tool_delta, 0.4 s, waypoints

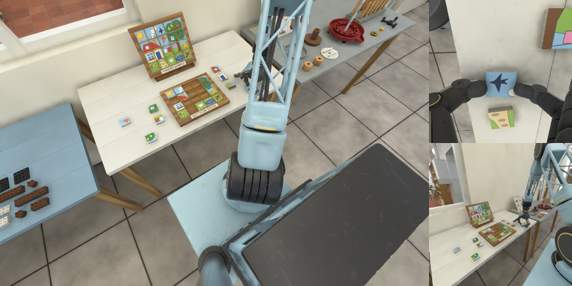R 207 792 760, -3 100 3, -46 -4 89, 40, tips 0 -32 158, 30 121 161, 0 30 160, -30 125 157. Camera 804, 0 89 46, 100 0 0

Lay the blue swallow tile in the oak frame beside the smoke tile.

R501501489500500500485t500503499i500495504m500495498r500491508
